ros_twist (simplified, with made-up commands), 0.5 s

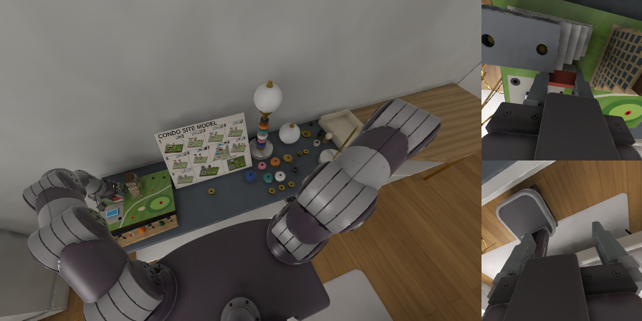R 140 -388 139, 1 -1 -100, -26 -97 1, 94. L 528 413 48, 10 -7 -99, 0 -100 7, 39. Base. Camera 9 -24 874, 52 -19 -83, -34 -94 0

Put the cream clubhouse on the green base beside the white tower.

right_twist: {linear: {x: 0.001, y: -0.001, z: 0.000}, angular: {x: 0.00, y: 0.00, z: 0.00}}
right_gripper: {position: 0.094}
left_twist: {linear: {x: 0.001, y: -0.003, z: -0.009}, angular: {x: 0.15, y: 0.17, z: 0.00}}
left_gripper: {position: 0.000}
cmd_vel: {linear: {x: 0.000, y: 0.000}, angular: {z: 0.000}}
